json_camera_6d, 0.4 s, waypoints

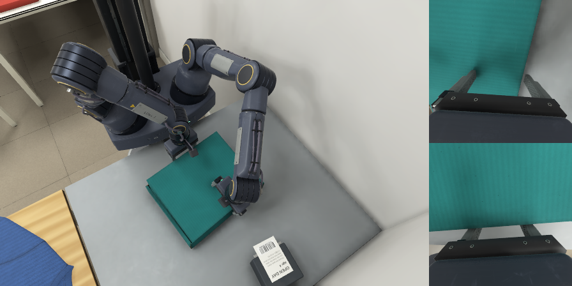R -114 47 1022, 1 53 85, -77 55 -33, 79. L 37 190 939, -20 29 94, 61 78 -11, 109. Base. Camera 985, 0 -51 -86
{"right": {"position": [-0.114, 0.047, 1.022], "rotation": [0.640, 0.649, -0.410, -0.768, 0.549, -0.331], "gripper": 0.079}, "left": {"position": [0.037, 0.190, 0.939], "rotation": [0.764, -0.552, 0.334, 0.613, 0.782, -0.110], "gripper": 0.109}, "base": [0.000, 0.000, 0.000]}

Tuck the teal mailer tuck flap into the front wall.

{"right": {"position": [-0.112, 0.047, 1.019], "rotation": [0.640, 0.645, -0.417, -0.768, 0.550, -0.328], "gripper": 0.079}, "left": {"position": [0.035, 0.194, 0.949], "rotation": [0.764, -0.554, 0.331, 0.620, 0.772, -0.139], "gripper": 0.110}, "base": [0.000, 0.000, 0.000]}
